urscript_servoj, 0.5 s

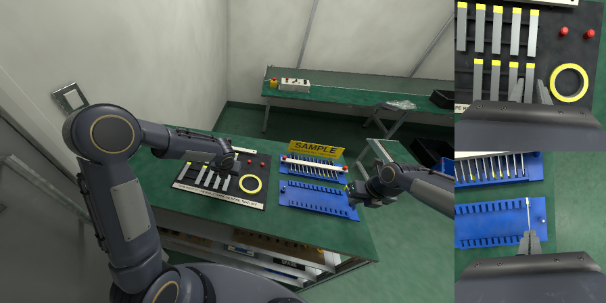R joints 40 18 29 104 -35 47 5, 466 -356 77, 24 0 -97, 0 -100 0, 2. L joints -11 28 7 110 -48 37 49, 490 123 58, 34 -1 -94, -3 -100 0, 27. Torso joints 499. Base. Camera 52 19 636, 69 17 -70, 24 -97 0
servoj([0.7002, 0.3143, 0.5123, 1.8078, -0.6037, 0.8122, 0.0934]) # right
rq_move(251) # right
servoj([-0.1892, 0.4916, 0.1231, 1.9180, -0.8361, 0.6492, 0.8536]) # left
rq_move(193) # left
set_torso([0.499])
set_base([0.000, 0.000, 0.0000])

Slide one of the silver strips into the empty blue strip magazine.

servoj([0.7020, 0.3189, 0.5069, 1.8319, -0.6127, 0.7780, 0.0967]) # right
rq_move(254) # right
